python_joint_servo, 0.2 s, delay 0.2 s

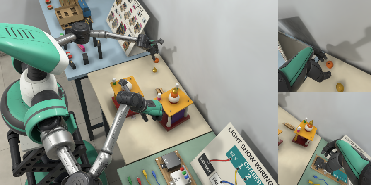R joints 107 86 -70 128 -97 84 -138, 437 -300 283, 0 0 -100, 100 0 0, 25, tips 14 27 125, 24 67 125, 6 67 125, -10 41 66, -21 39 59. L joints 89 30 -87 63 45 -73 101, 719 243 68, 20 -15 -97, -56 -83 1, 44, tips 15 -18 124, 24 -76 126, 6 -76 125, -10 -40 66, -21 -39 60. Torso joints 219. Base. Camera 126 -907 1265, 25 59 -77, 92 -39 0
right.servo_j([1.865, 1.502, -1.228, 2.231, -1.695, 1.465, -2.416])
right.gripper.move(0.025)
right.move_thumb(0.014, 0.027, 0.125)
right.move_index(0.024, 0.067, 0.125)
right.move_middle(0.006, 0.067, 0.125)
right.move_ring(-0.010, 0.041, 0.066)
right.move_little(-0.021, 0.039, 0.059)
left.servo_j([1.548, 0.530, -1.515, 1.093, 0.785, -1.269, 1.765])
left.gripper.move(0.044)
left.move_thumb(0.015, -0.018, 0.124)
left.move_index(0.024, -0.076, 0.126)
left.move_middle(0.006, -0.076, 0.125)
left.move_ring(-0.010, -0.040, 0.066)
left.move_little(-0.021, -0.039, 0.060)
torso.move(0.219)
base.move(0.000, 0.000, 0.000)

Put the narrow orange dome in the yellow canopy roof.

right.servo_j([1.865, 1.502, -1.228, 2.231, -1.694, 1.465, -2.415])
right.move_thumb(0.015, 0.026, 0.125)
right.move_ring(-0.010, 0.041, 0.065)
left.servo_j([1.544, 0.407, -1.512, 0.854, 0.793, -1.263, 1.714])
left.gripper.move(0.045)
left.move_thumb(0.015, -0.017, 0.124)
left.move_index(0.024, -0.077, 0.126)
